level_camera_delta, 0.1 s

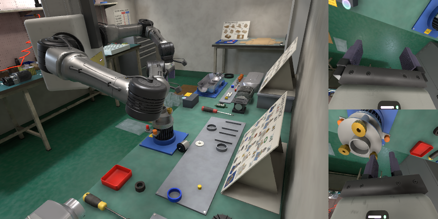R -74 415 859, -11 99 4, -2 4 -100, 30. L -9 404 1194, 0 100 0, -40 0 -92, 94. Base. Camera 637, -4 45 89, 100 8 0

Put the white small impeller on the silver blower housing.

R546514476506519520500 L500500499 B500500500
